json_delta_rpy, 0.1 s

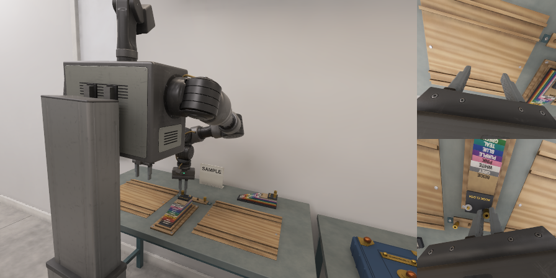R 400 -18 940, 0 0 -100, -48 88 0, 14. L 380 221 973, 0 0 -100, 6 -100 0, 68. Base. Camera -495 -549 1437, 89 41 -21, 43 -90 7

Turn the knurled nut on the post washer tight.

{"right": {"position": {"x": -0.3, "y": 0.3, "z": -0.2}, "rotation": {"roll": 0.0, "pitch": 0.0, "yaw": 11.5}, "grip": 0.26}}
